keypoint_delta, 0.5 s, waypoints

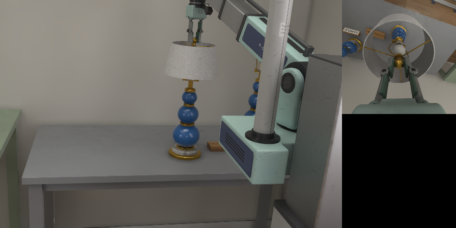R 107 187 1713, 0 100 -1, -88 0 -48, 24. Base. Camera 1412, 2 29 96, 100 -7 0

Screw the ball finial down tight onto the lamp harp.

R499500501477500465525500535 B500500500
